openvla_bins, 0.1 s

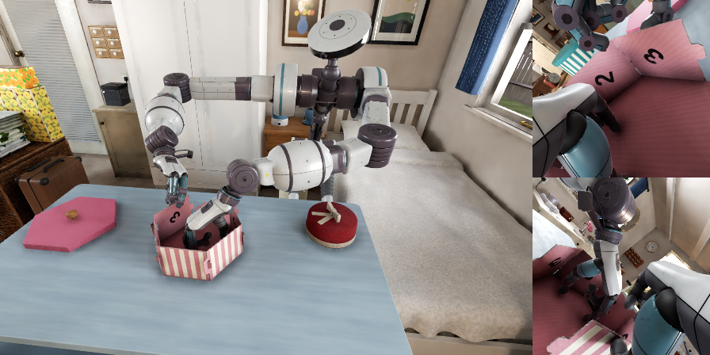R -278 90 800, 0 100 -7, 54 -6 -84, 31, tips 23 22 135, 24 93 136, 8 55 93. L -176 211 785, 2 92 39, 92 -18 36, 45, tips 15 -13 152, 20 -104 153, 8 -54 93. Camera 1461, 2 -86 -52

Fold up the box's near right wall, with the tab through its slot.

128 128 128 128 128 128 64 128 128 128 128 128 128 128 128 128 128 128 128 128 128 128 66 128 128 128 129 129 128 128 128 128
